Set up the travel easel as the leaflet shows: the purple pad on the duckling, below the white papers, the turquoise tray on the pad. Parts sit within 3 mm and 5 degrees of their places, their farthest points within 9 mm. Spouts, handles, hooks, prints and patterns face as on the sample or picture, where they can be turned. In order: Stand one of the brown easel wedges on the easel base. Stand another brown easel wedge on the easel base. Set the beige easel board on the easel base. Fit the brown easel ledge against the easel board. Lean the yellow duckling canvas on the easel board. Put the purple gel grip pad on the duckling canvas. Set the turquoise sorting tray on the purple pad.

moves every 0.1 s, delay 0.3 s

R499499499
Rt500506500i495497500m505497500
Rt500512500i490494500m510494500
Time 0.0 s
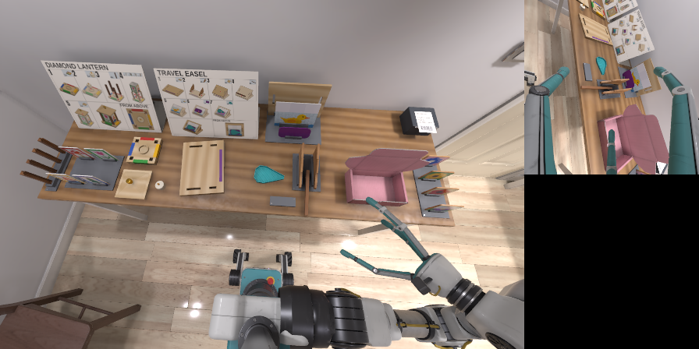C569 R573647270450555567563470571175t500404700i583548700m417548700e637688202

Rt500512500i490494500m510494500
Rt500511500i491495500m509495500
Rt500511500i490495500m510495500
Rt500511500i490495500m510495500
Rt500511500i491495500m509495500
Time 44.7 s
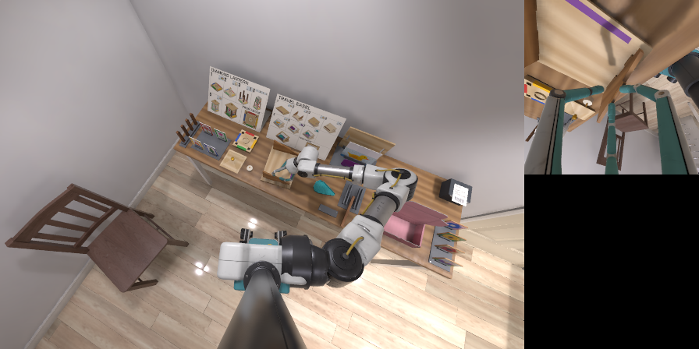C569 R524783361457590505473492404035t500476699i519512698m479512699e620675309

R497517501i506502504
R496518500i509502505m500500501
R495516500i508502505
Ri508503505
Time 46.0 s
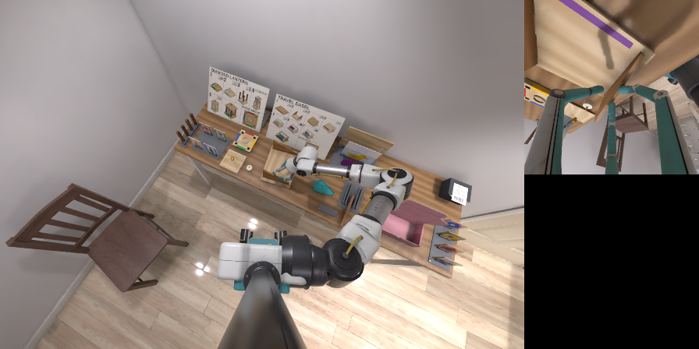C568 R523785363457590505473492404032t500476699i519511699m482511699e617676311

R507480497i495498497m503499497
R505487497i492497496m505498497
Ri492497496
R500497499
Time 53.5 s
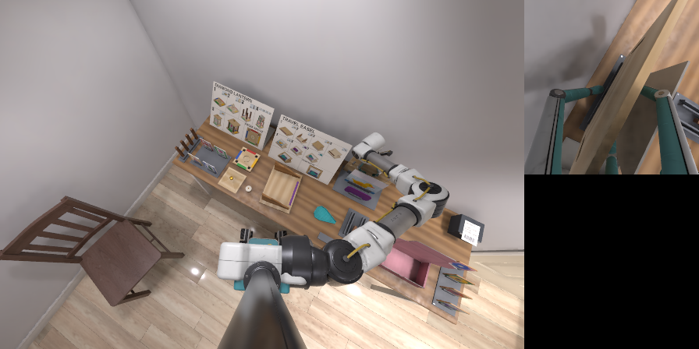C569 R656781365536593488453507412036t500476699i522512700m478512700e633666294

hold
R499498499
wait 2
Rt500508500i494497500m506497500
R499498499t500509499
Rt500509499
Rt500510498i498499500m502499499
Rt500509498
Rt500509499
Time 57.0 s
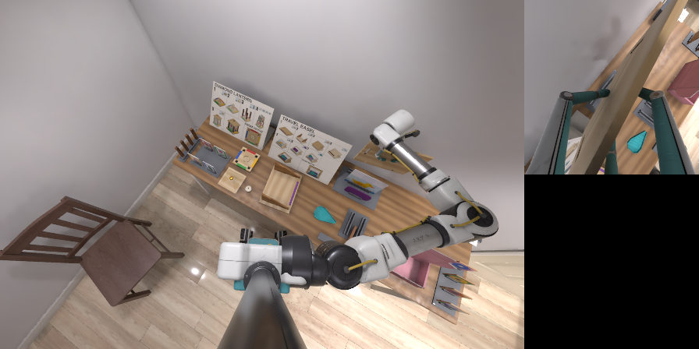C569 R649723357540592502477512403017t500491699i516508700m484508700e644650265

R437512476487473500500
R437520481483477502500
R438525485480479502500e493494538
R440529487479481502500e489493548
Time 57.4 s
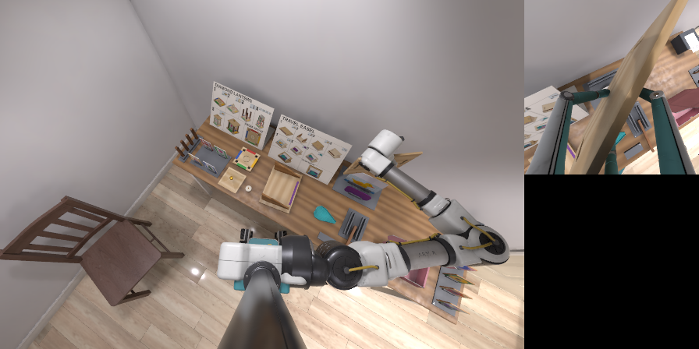C569 R629721347541590515519508402017t500491699i516508700m484508700e645651259

R440531489480482500500e485494555
R441533490483483498500
R441535491486483496500
R441536492489482495500
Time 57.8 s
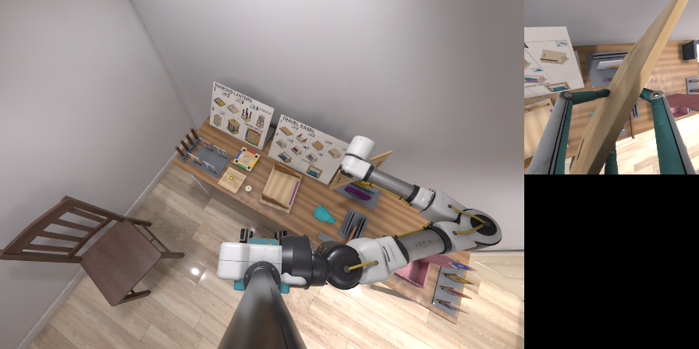C569 R608731341537593504543487411017t500490699i516508700m484508700e642649276

R441537493492481494500
R441538494495479493500
R441539495498478493500
R442540496499478492500
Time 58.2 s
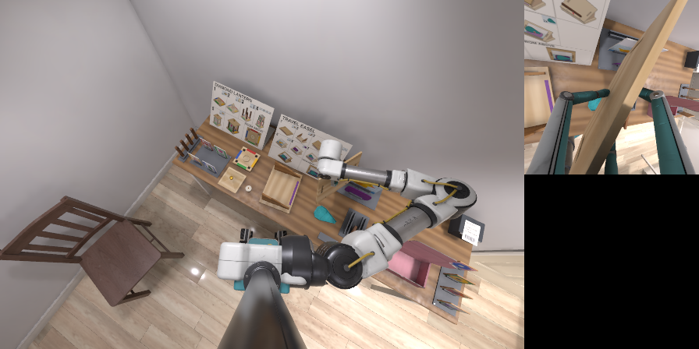C569 R588743338542591496560470426017t500490699i516507700m484507700e631651299

R442540498498478492500
R442540501496479490500
R441540504493480487500
R441539508489482482500
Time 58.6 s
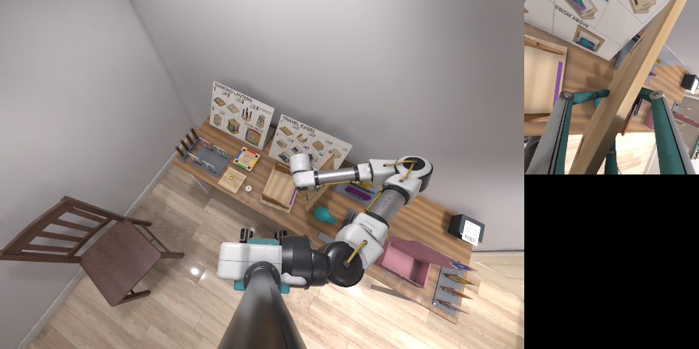C569 R569757337551586505573460445017t500490699i516507700m485507700e612662319

R442538510486485478500e395535533
R447533511486489477500e392524524
R454527511488492478500e397514514
R467518509492494483500e420507506
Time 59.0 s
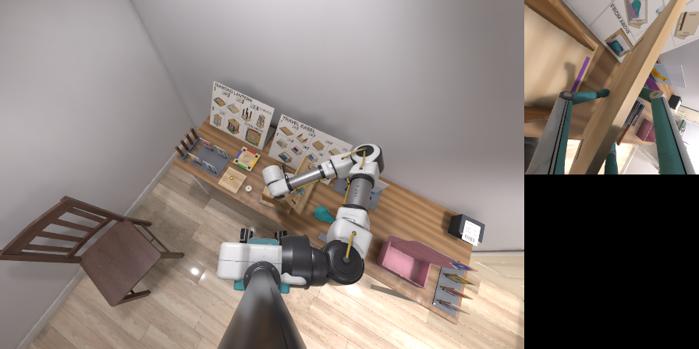C569 R550771339564576510575442468017t500490699i516507700m485507700e580675335

R478510507495496489500e446503501
R490504503497498495500e473500500
R496501501
hold
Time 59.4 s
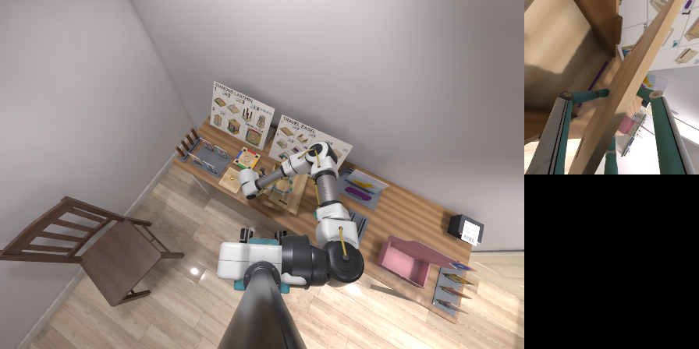C569 R538780343580559507559421484017t500489699i516506700m485507700e551680338

hold
R499498499
hold
hold
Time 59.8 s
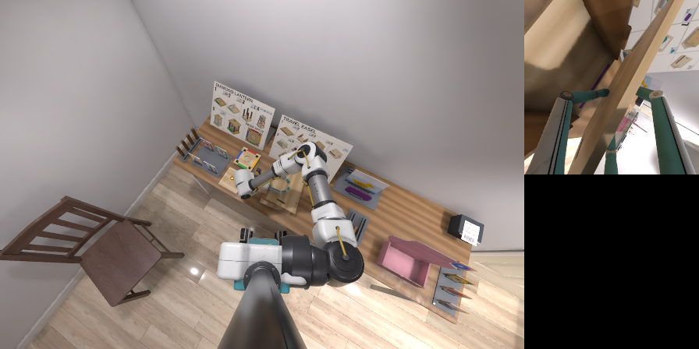C569 R537781344582557507557419486017t500489699i516506700m485507700e548680338

hold
hold
R497503500502501500500
R495508502503503499500
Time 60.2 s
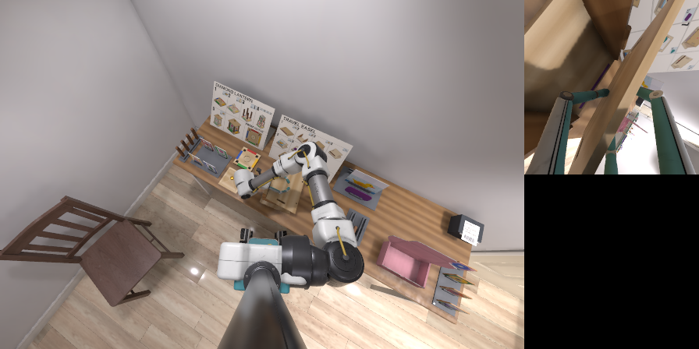C569 R537781344582557507558420486017t500489699i516506700m485507700e548680338

R494511503504504499500
R495510503
R496506501502502500500
hold
R498500499
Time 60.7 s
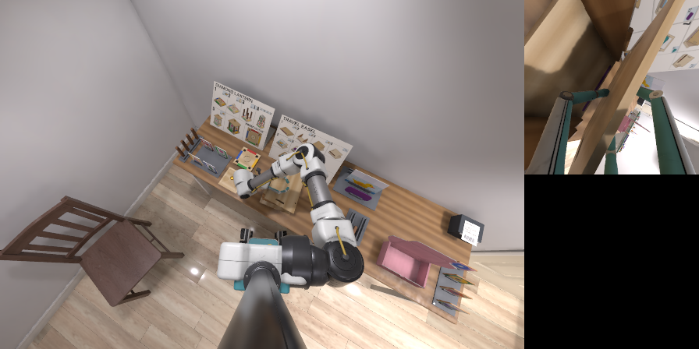C569 R536784345582556506556420481017t500489699i516506700m485507700e545683336

hold
hold
hold
hold
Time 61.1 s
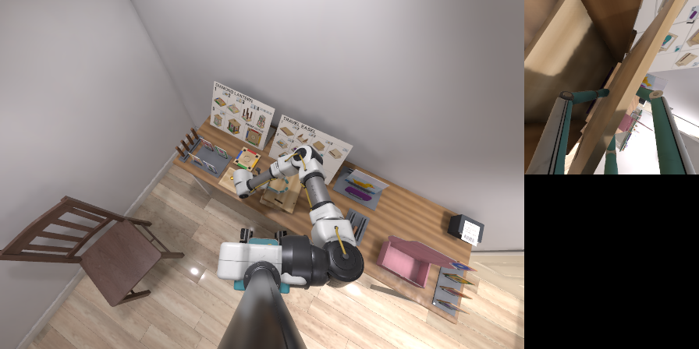C569 R535786345582557506556420480017t500489699i516506700m485507700e544684336

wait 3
R498500500499499500500
R497503500498498500500
R496504500498498500500
R496504500497498500500
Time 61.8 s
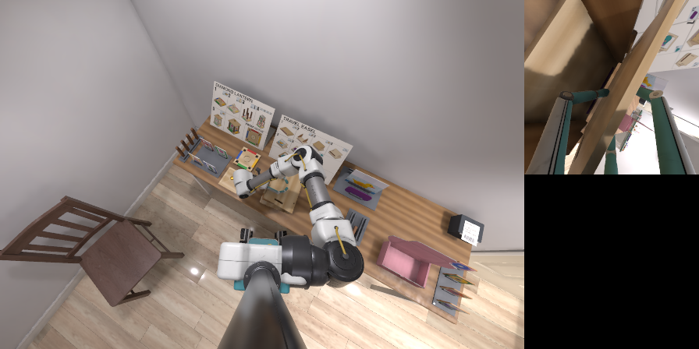C569 R535786345582557506557420480017t500489699i516506700m485507700e544684336

R497502500
hold
hold
hold
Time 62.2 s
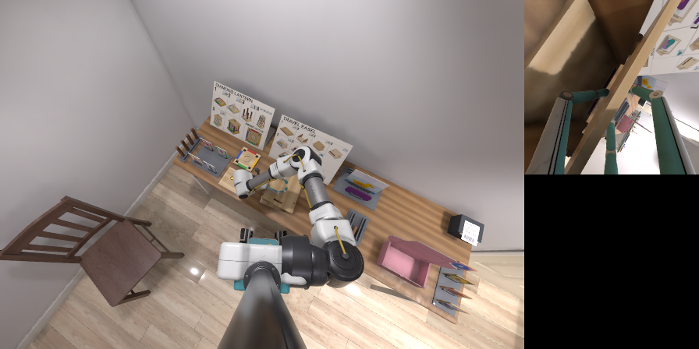C569 R534788346582557506557419484017t500489699i516507700m485507700e543685336

R500496498
R501493498
R502491498
R502491498
R501493498
hold
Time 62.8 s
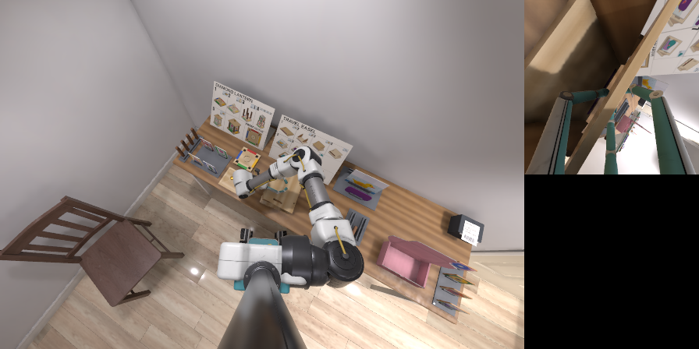C569 R535787345582557506557419485017t500489699i516506700m485506700e544684336

hold
hold
hold
hold
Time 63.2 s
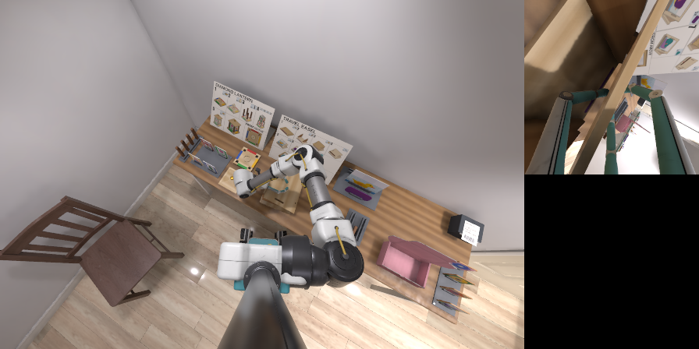C569 R535785345582557506557419485017t500489699i516505700m485507700e545683336

hold
R498499499503501499500
R498500499506502498500
R497501499507503498500
R496503500505502499500
R496504500503500501500
R496504500501499502500
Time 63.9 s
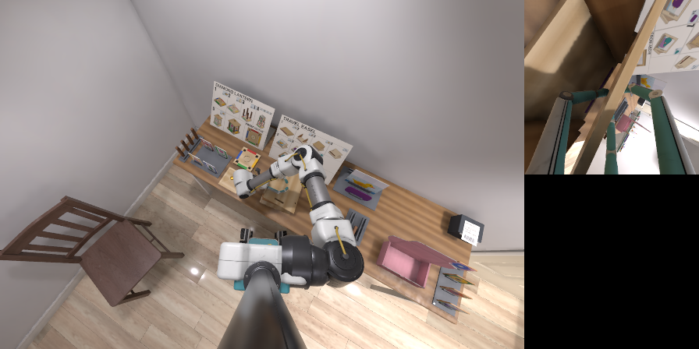C569 R535785345583556507556419481017t500488699i516504700m485507700e544684336

R497502500500499502500
R498501500
Ri499504500m499501500
Ri499506500m498501499
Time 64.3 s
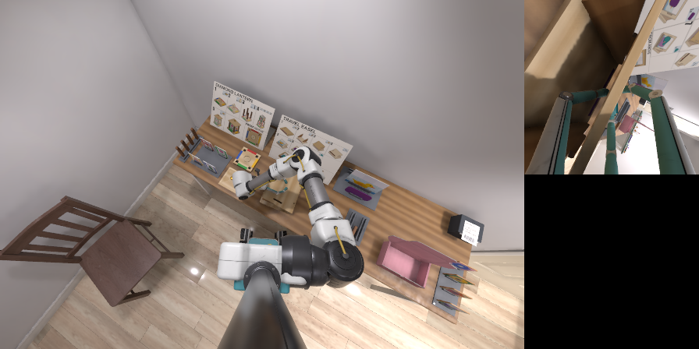C569 R534787346582556508556420478017t500489699i516505700m485508700e543685336

Ri498507499
Rm498497499
Ri500499500m499493499
R500496498i501496501m499490500
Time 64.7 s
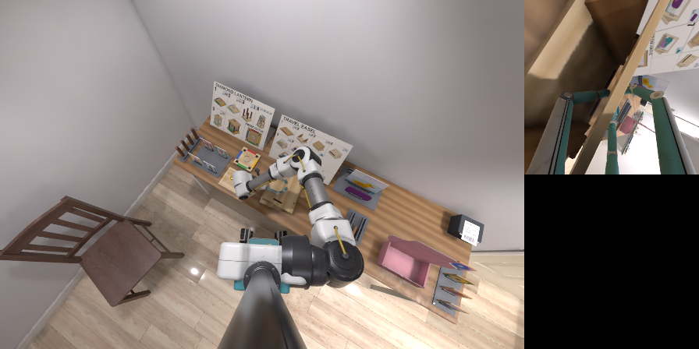C569 R534788346582557508557421478018t500492698i515511700m485512699e543686335

R501494498
R502491498
R502490498
R502492498i500499500m500497500
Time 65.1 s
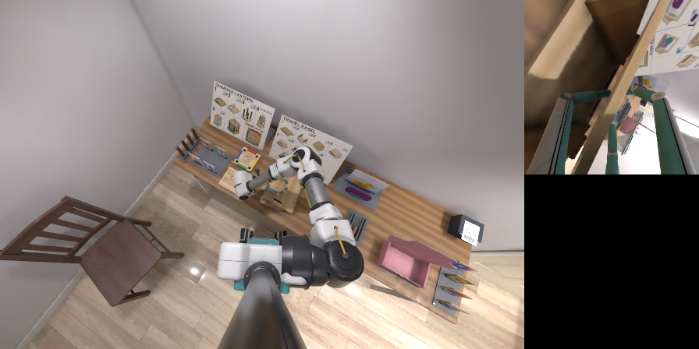C569 R534787345582557508557421478017t500492699i515510700m485511699e544685336

R500495498m500496500
Rm499494499
Rm498491499
Rm498490499
